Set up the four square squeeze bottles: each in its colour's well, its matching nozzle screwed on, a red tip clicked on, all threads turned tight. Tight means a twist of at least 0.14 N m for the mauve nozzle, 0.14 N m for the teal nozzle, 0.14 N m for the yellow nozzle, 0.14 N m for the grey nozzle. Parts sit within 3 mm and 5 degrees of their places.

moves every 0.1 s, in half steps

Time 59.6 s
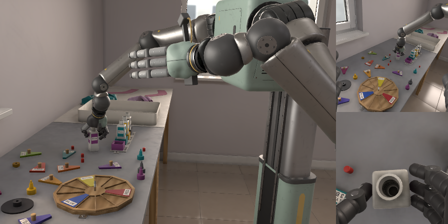C513 R415622653473579555590500544045t500467645i523530647m500530646r477530646e483511637 L498518462451516586586496550126t500576645i523426647m500426647r477426647e596548408

Rt500505500i500494500m500496500r500495500
Rt500505500i500494500m500496500r500495500
Rt500500499i500499499m500496500r500501500
Rt500502499i500498499m500501500r500499500
Rt500507498i500496498m500499499r500497499
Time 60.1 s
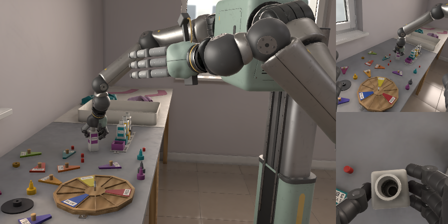C513 R415622653473579555590500544040t500469645i523526647m500526647r477527647e483511637 L498518462451516586586496550126t500576645i523426647m500426647r477426647e596548408

Rt500513497i500494499m500496499r500494499
R503496499t500515496i500492498m500494498r500493498
R503480499m500494499
R502458501500502500500t500513497
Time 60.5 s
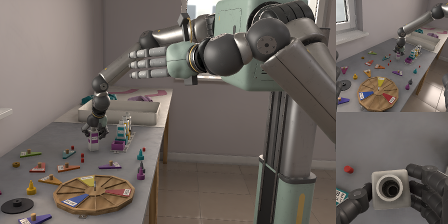C513 R415621653473579555590500544037t500471644i523526647m500526646r477526646e483510638 L498518462451516586586496550126t500576645i523426647m500426647r477426647e596548408

R506440501500510500500
R514432503500516500500
R531436505500522500500
R551446511500526500500
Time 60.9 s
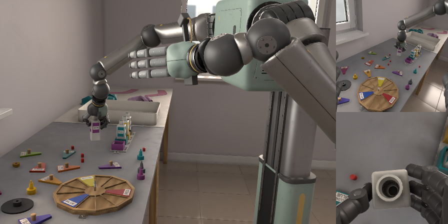C513 R418607654479579557594501534037t500471645i523526647m500526646r477526646e485504642 L498518462451516586586496550126t500576645i523426647m500426647r477426647e596548409

R576458516500534500500
R593470521501540498500
R587486520501534498500e508484511
R568504516501526498500e503484506
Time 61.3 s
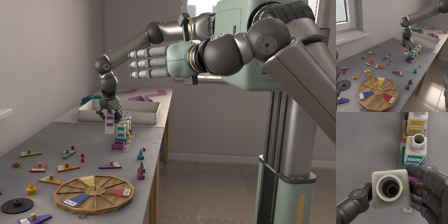C513 R436601658494580560600501509037t500471645i523526647m500526646r477526646e489500647 L498517462451516586586496550126t500576645i523426647m500426647r477426647e596548409

R547516509500520500500
R531524505500514500500
R518530505501510498500
R510532503499508497500
